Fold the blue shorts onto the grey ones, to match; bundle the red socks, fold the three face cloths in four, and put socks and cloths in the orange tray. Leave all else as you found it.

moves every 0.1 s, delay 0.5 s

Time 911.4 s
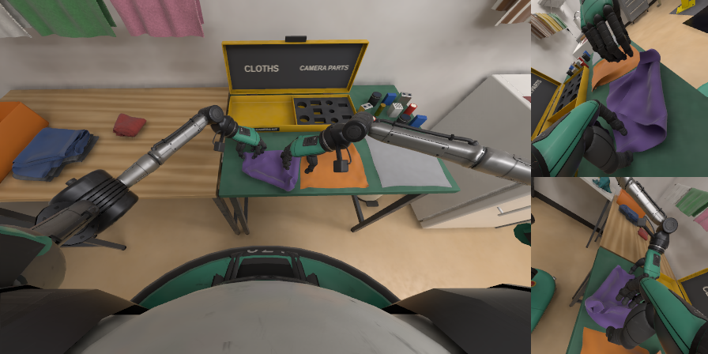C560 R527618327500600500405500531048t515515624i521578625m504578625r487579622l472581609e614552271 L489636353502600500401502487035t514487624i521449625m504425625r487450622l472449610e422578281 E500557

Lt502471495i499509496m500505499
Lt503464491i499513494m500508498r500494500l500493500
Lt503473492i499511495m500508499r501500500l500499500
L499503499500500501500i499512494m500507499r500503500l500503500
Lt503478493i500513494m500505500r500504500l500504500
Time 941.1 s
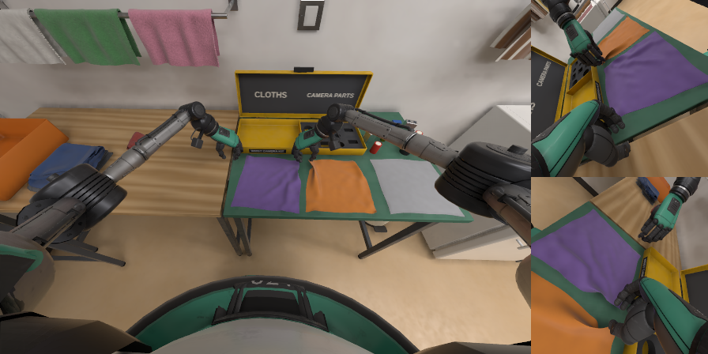C548 R547630362521598504404520522026t515526624i521567625m504567625r488567622l472569609e591558283 L472631368486599507401487494025t515474624i521433626m504433625r487432621l473431609e421572291 E505545

hold
hold
hold
hold
hold
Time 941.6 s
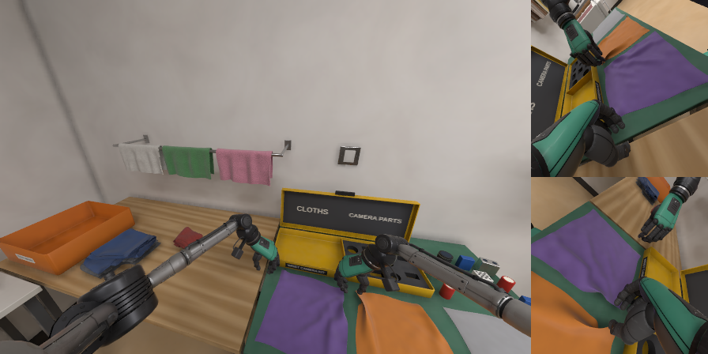C521 R572642347522598500411520540026t515526624i521567625m504567625r488567622l472569609e600569260 L501642367488599510402487514025t515474624i521433626m504433625r487432621l473431609e435583302 E517518

R500496499500503502500t500495500i500505500m500506500r500506500l500506500 L500496499499497497500t500504500i500496500m500495500r500496500l500496500
R500493497501506505500t500490500i500511500m500511500r500511500l500511500 L500493497498494495500t500509500i500490500m500490500r500490500l500490500
R500491496501508506500 L499491496498493495500t500510500i500490500m500490500r500490500l500490500
R500491495502508507500 L499490495498493495500
R500490495502508508500 L499489495498492494500
R500490494502509508500 L500489495498491493500
R500488495502510508500 L500489496498491492500
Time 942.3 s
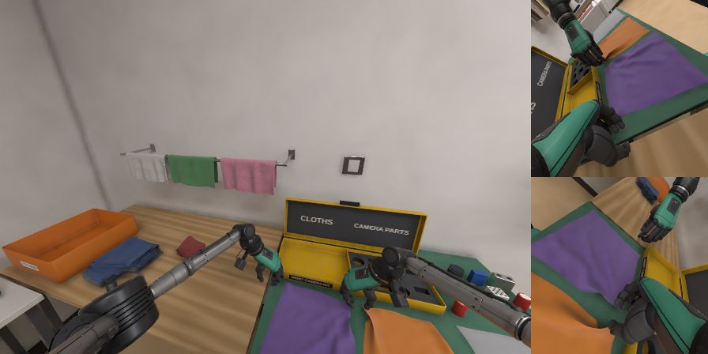C520 R573641346520598500412518544030t515524624i521569625m504570625r488570622l472572609e601570258 L502642367491599509401490511029t515475624i521431626m504431625r487430621l473429609e434584301 E517517

R500489495503510509500 L500488496498490492500
R501488496504510509500 L500487496498490491500
R501487497504511509500 L500487497498489491500
R501487497504511510500 L501486498499489490500
R501486498505512510500 L501486499499489490500
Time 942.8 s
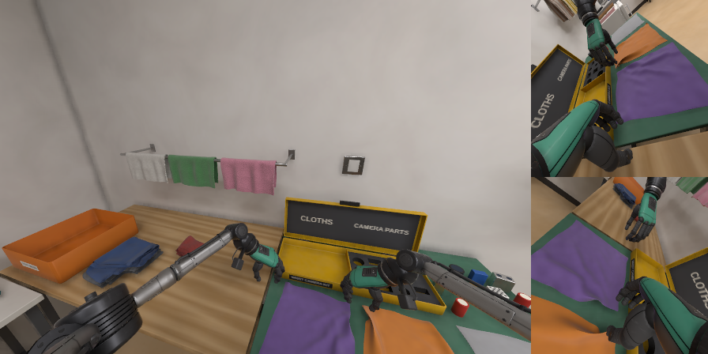C520 R572636343506600501418505557046t515516624i521578625m504578625r488578622l472580609e608570251 L502636364501600504400501497046t515484624i521423626m504423625r487422621l473420609e426586298 E517517

R501486499506512509500 L501486498500489489500
R501485499507512509500 L501486498500488489500
R501486498508512509500 L502485498501488489500
R501486499508512509500e509496481 L502485499502488489500
R500486499508512509500 L502485498502488489500
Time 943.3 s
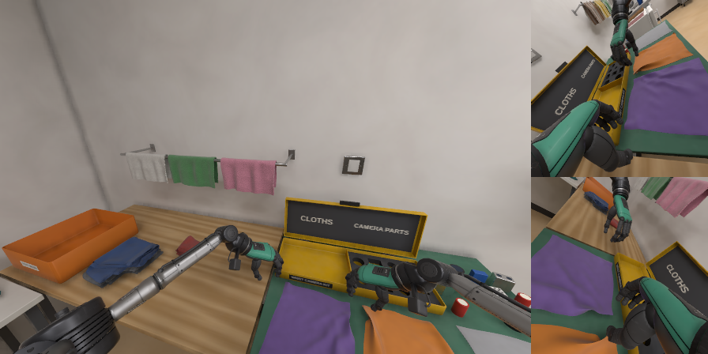C520 R572629342490599509432487572046t515516624i521578625m504578625r488578622l472580609e614570241 L503629363517599503404517477046t515484624i521423626m504423625r487422621l473420609e419588292 E517517

R500486499509513509500 L502485498503488488500
R499486499510513508500 L502485498504489488500
R498486499510512507500 L502486498504489489500
R496485499510511507500 L503486498504488490500
R496485500511510507500 L504486498505488490500
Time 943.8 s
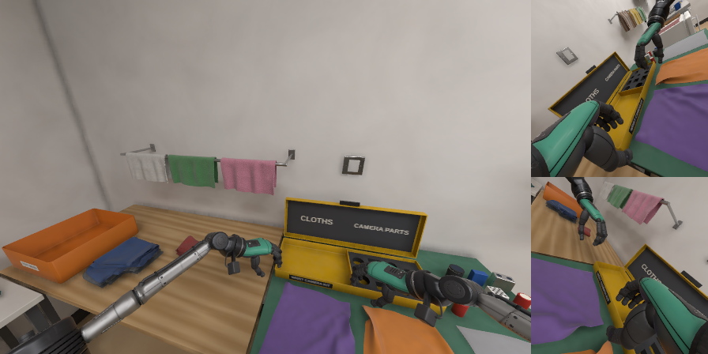C520 R572622342478594526453467582046t515516624i521578625m504578625r488578622l472580609e619569231 L504621363535593510417536458046t515484624i521423626m504423625r487422621l473420609e412590285 E517517

R497485501511511506500 L504486498506489490500
R499486501511512505500 L504486498507490490500
R500487501511512504500 L504486499507490490500
R500488502511511503500 L504487499507490491500
R499488502511511502500 L505488499507490492500
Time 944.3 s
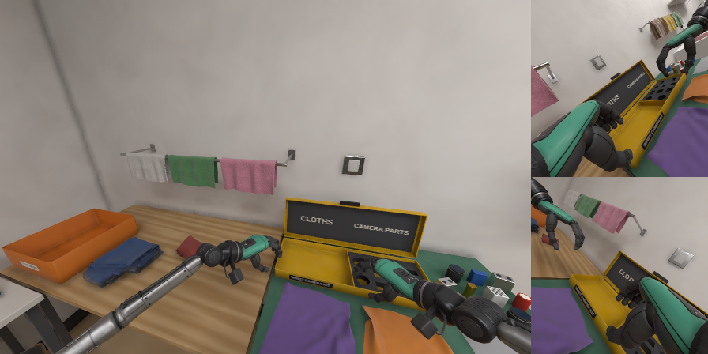C520 R571613342473584547477447581046t515516624i521578625m504578625r488578622l472580609e619574222 L506613362549583525437554445046t515484624i521423626m504423625r487422621l473420609e409595276 E517517

R498488502511510502500 L505488500508490493500
R498489502510510501500 L504489500508491494500
R498489503510509501500 L504489500508491494500
R498490503509509500500 L504490501507492495500
R498491503509508500500 L504491501507492495500
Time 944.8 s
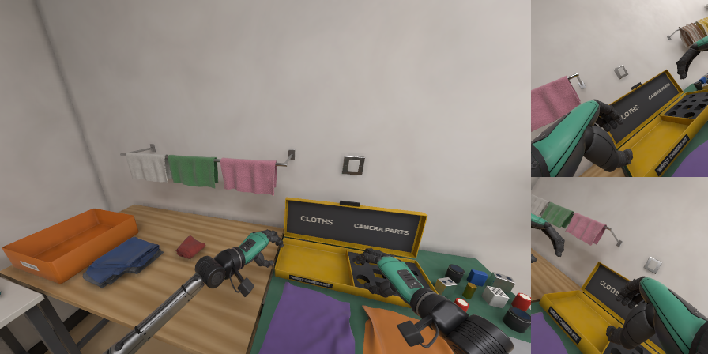C520 R570605344478570568497430571046t515516624i521578625m504578625r488578622l472580609e604597213 L508605363556570545459570442046t515484624i521423626m504423625r487422621l473420609e418607264 E517517

R498491503508507499500 L504491501507493496500
R498492503507507499500 L504492501507493497500
R498492503507507499500 L504492501506494497500
R498493503506505500500 L503493501505495497500
R499495502504503500500 L501496500503497498500
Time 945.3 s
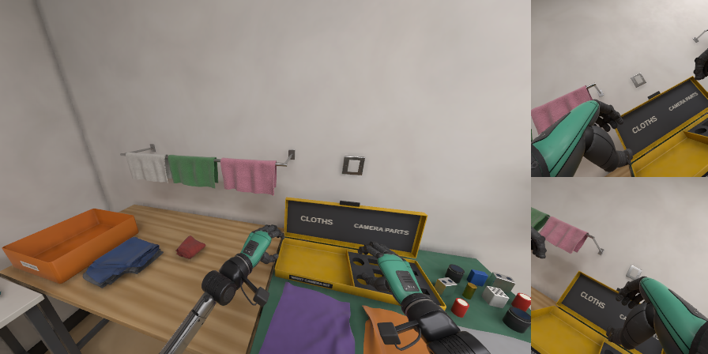C520 R570599345489556582509418557046t515516624i521578625m504578625r488578622l472580609e583611210 L510599364554556562476581447046t515484624i521423626m504423625r487422621l473420609e434615253 E517517

hold
hold
hold
B501505500
B502514500
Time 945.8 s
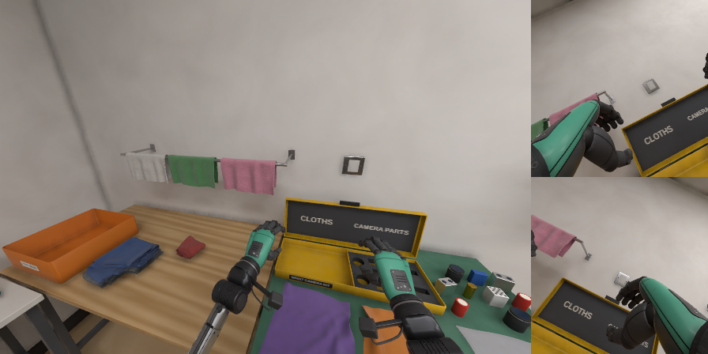C520 R569594347499546589514412546046t515516624i521578625m504578625r488578622l472580609e567616212 L511595365550546574487588454046t515484624i521423626m504423625r487422621l473420609e445617247 E517517

B503525500
B504534501
B506543501
B507550500
B507556500
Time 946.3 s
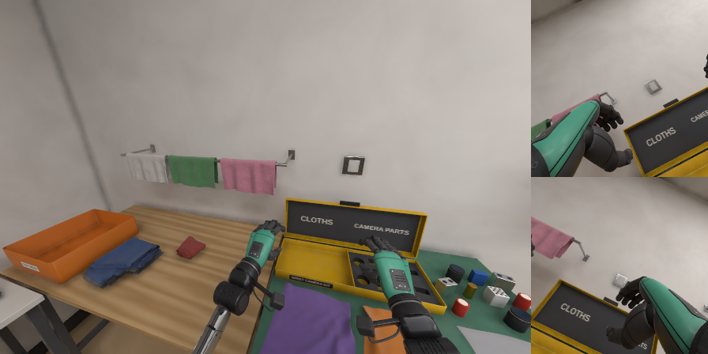C520 R569595347499545589514412545046t515516624i521578625m504578625r488578622l472580609e565616212 L511594365549546574487588455046t515484624i521423626m504423625r487422621l473420609e443617248 E517517

B507560501
B508562501
B508563501
B508562500
R500500500 B508558500
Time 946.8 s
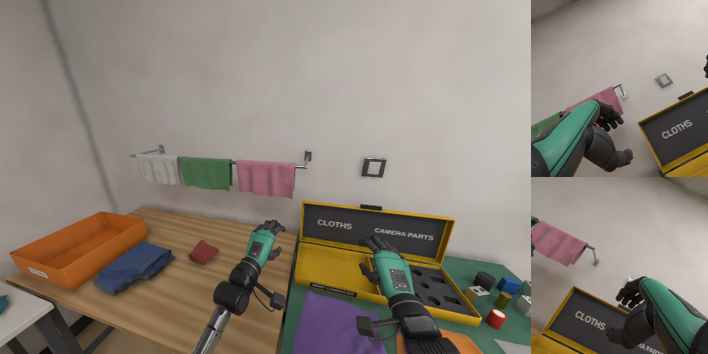C520 R569595347499545589514412545046t515516624i521578625m504578625r488578622l472580609e566616212 L511595364549546574487588454046t515484624i521423626m504423625r487422621l473420609e444617247 E517517

B507552501
B506546501
B505538500
B504529500
B502519500
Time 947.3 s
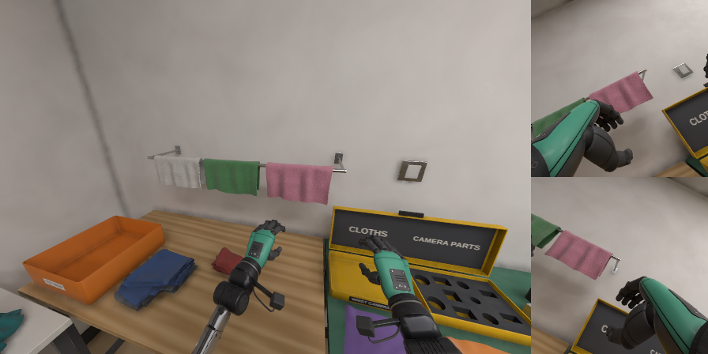C520 R569594347500545589514412545046t515516624i521578625m504578625r488578622l472580609e567616211 L511595364550546574487588454046t515484624i521423626m504423625r487422621l473420609e445617247 E517517

L503499499 B501509500
hold
hold
hold
hold
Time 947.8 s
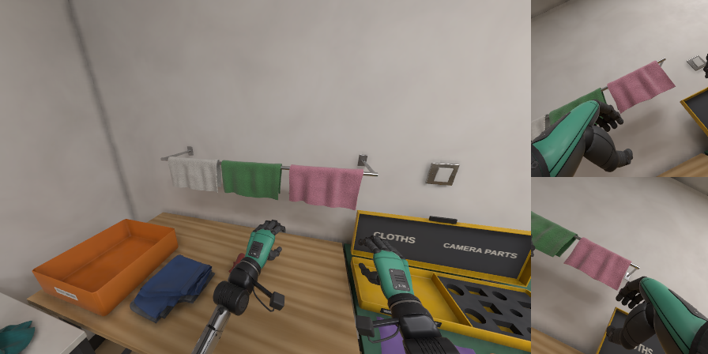C520 R569594347500546589514412545046t515516624i521578625m504578625r488578622l472580609e568616211 L511595364550546574487588454046t515484624i521423626m504423625r487422621l473420609e446617247 E517517

hold
hold
hold
E499501
E485513
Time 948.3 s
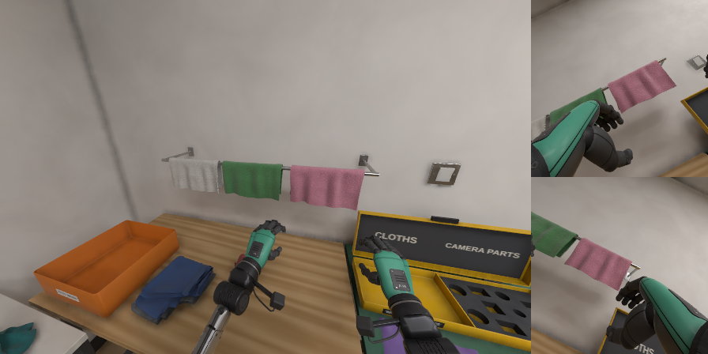C520 R569594347500545589514412545046t515516624i521578625m504578625r488578622l472580609e566616212 L511595365549546574487588454046t515484624i521423626m504423625r487422621l473420609e445617247 E517517

E460533
E438552
E433556
E450542
hold
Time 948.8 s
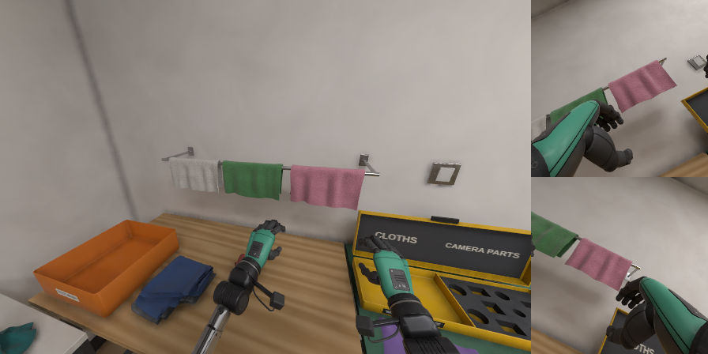C520 R568594348499545589514412545046t515516624i521578625m504578625r488578622l472580609e567616213 L509594365549546575488588454046t515484624i521423626m504423625r487422621l473420609e444617247 E516518

hold
hold
hold
hold
hold
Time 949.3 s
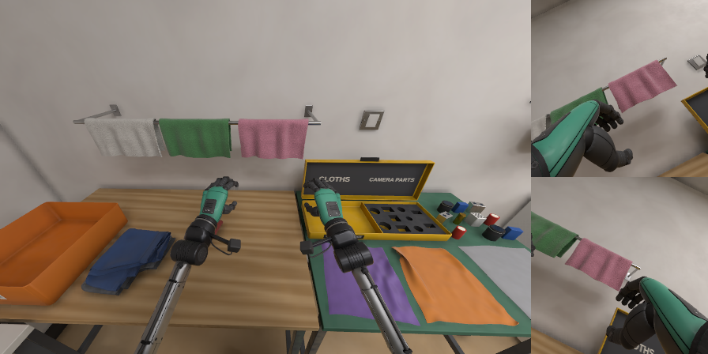C534 R532588363474545585501412547046t515516624i521578625m504578625r488578622l472580609e568610232 L471589363527546585500588453046t515484624i521423626m504423625r487422621l473420609e441611232 E501531

R498490502 L502490502
R497481504 L503480505
R496474507 L504474507
R496472509499500500500 L505472509
R495467510 L506468511499500501500
R495466512 L506466512e507495526
R495465514499500499500 L505464514499501500500e498493530
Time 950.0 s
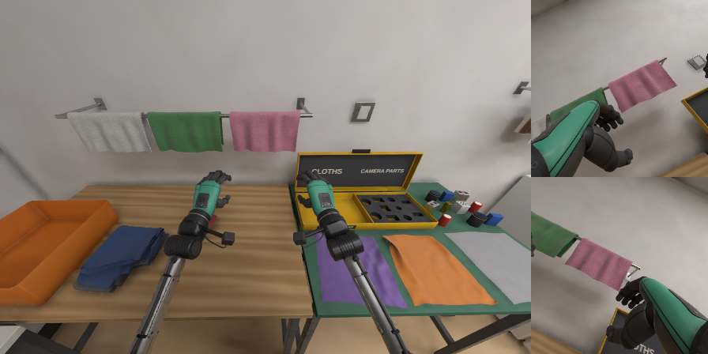C534 R530585364473545585500412547046t515516624i521578625m504578625r488578622l472580609e568609235 L470586363526546585501588453046t515484624i521423626m504423625r487422621l473420609e442611233 E500532

R495464516 L505464516e491490534
R496464518499501500500 L504464518499500500500e487487537
R496465519499500500500 L504465519e485484538
R496466520499500500500e502481535 L504466520499500500500e483481538
R497468520499500500500e505478534 L503468521499500500500e482478537
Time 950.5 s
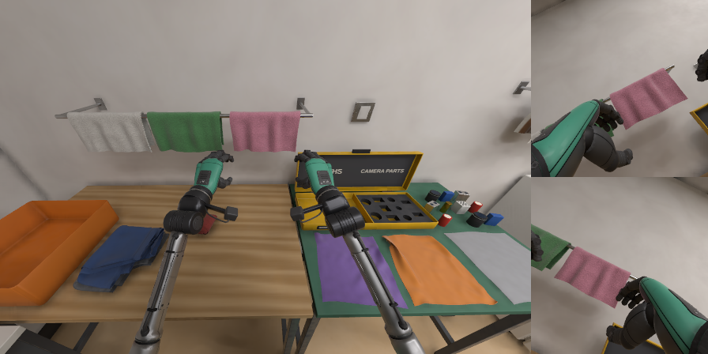C534 R527570369473546585500412548046t515516624i521578625m504578625r488578622l472580609e569606248 L473570369525547585500587451046t515484624i521423626m504423625r487422621l473420609e446608246 E500532

R497470521499500500500e506476532 L502469522499500500500e481475535
R497472522499500500500e503476530 L502472522499500500500e480472533
R498475522499500500500 L501475522499500500500e484472529
R498478521499500500500 L500478521499500500500e493476525
R499481519499500500500 L501481519499500500500
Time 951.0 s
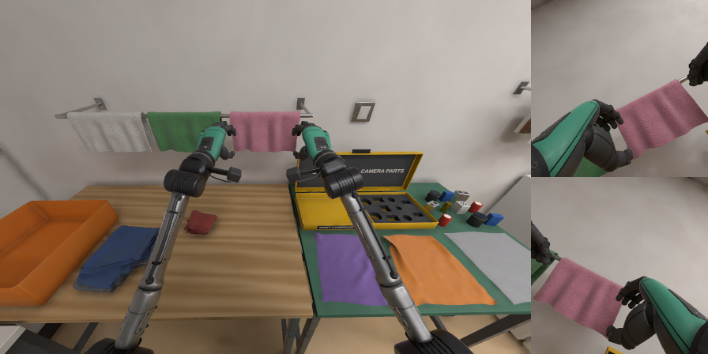C534 R525551379474548584500413550046t515516624i521578625m504578625r488578622l472580609e570597267 L475551379526549583500586450046t515484624i521423626m504423625r487422621l473420609e438599265 E500532

R500485516499500500500 L501485516499500500500
R500490509 L501490509
hold
hold
hold
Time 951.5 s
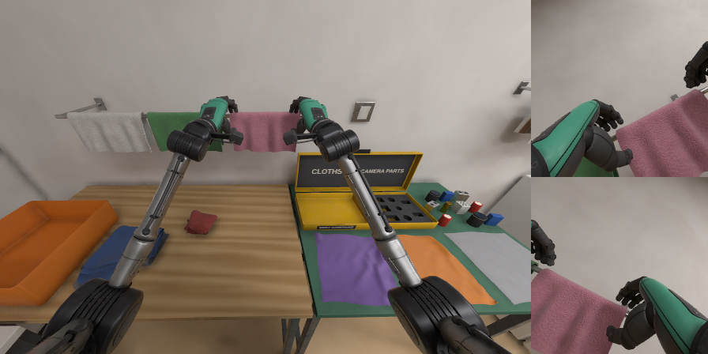C534 R524538391474550582500415552046t515516624i521578625m504578625r488578622l472580609e570586280 L476538390526551582500585448046t515484624i521423626m504423625r487422621l473420609e432586280 E500532

L500500500
hold
R500501502 L500501502
R500501503 L500501503
R500502504 L500502504
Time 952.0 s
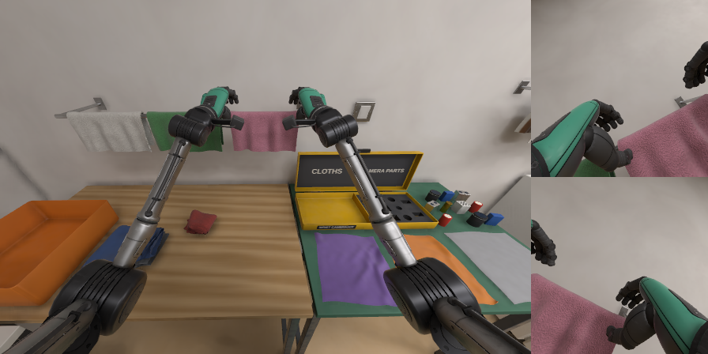C534 R524535394474551582500415553046t515516624i521578625m504578625r488578622l472580609e569583282 L476535394526551582500585447046t515484624i521423626m504423625r487422621l473420609e433583282 E500532

R501502505 L500502505
R501502505 L500502505
R500502505 L500502505
R500503505 L500502505
R500503505 L499502505
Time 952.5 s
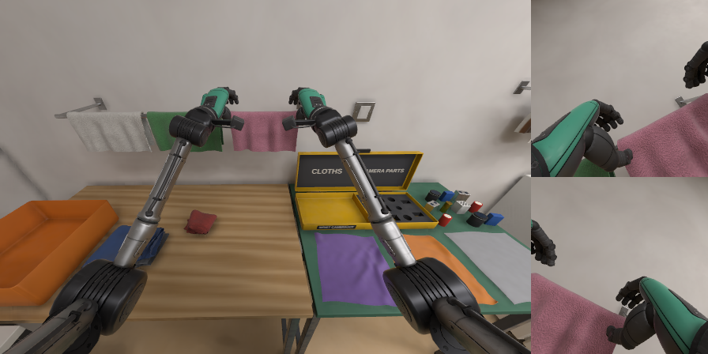C534 R524535395474551582500415553046t515516624i521578625m504578625r488578622l472580609e569583283 L476535395526551582500585447046t515484624i521423626m504423625r487422621l473420609e433583282 E500532

R501502505 L499503504e497497501
R500502505e503496502 L500503504e496496501
R500502505e504495502 L499502505e497496502
R501503505e503497502 L499502505e498497502
R501502504e502497502 L500502505e498497502
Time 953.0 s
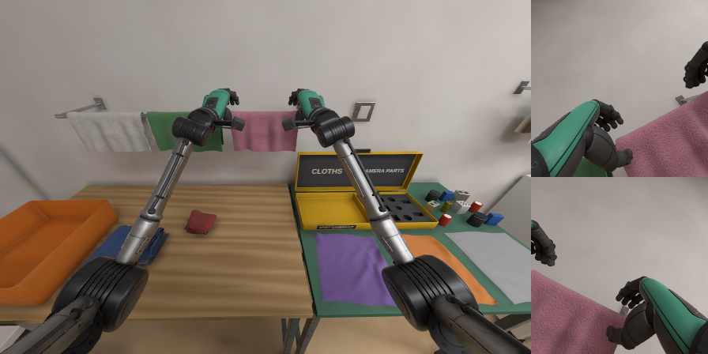C534 R524537398474551582500415553046t515516624i521578625m504578625r488578622l472580609e568582283 L476537398526551582500585447046t515484624i521423626m504423625r487422621l473420609e433582283 E500532

R500502504499500500500e502497502 L500503505e498497502
R500502505e501496502 L500502505e499497502
R501502505e501497502 L499502504e500497502
R501502505e500498502 L499502505e500498502
R501503505e499499501 L500502505
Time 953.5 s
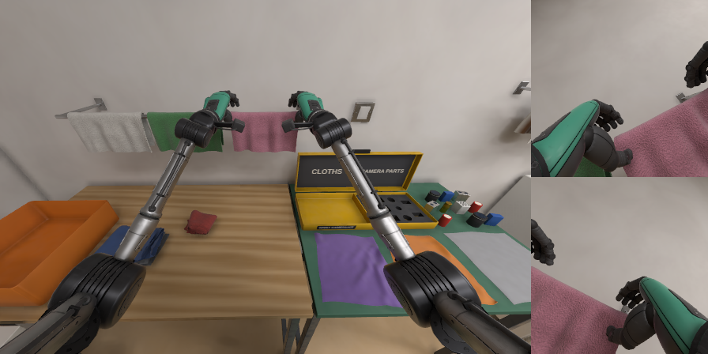C534 R524538400474551582500415553046t515516624i521578625m504578625r488578622l472580609e570580284 L476538400526551582500585447046t515484624i521423626m504423625r487422621l473420609e432581284 E500532

R500502505e498499501 L500502505
R500501505e498498501 L500502505
R500502505e499498501 L500503504
R500501503e499499501 L500501503
hold
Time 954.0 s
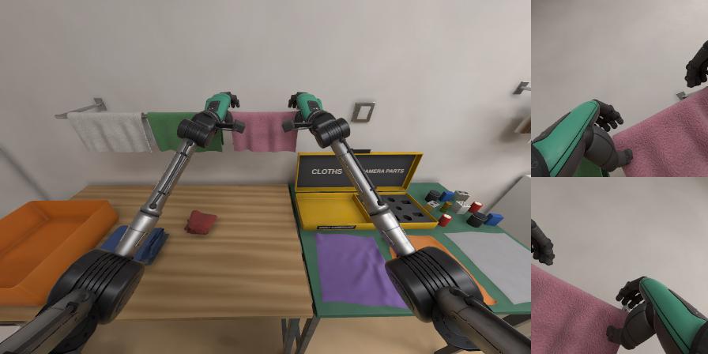C534 R524540403474552582500416554046t515516624i521578625m504578625r488578622l472580609e570579285 L476540403526551582500585447046t515484624i521423626m504423625r487422621l473420609e432579285 E500532

L500500500
hold
hold
R500500500t500501500i500499500m500499500r500499500l500499500 Lt500498500i500502500m500501500r500501500l500501500
Rt500505500i500495500m500495500r500495500l500495500 Lt500494500i500506500m500505500r500505500l500505500
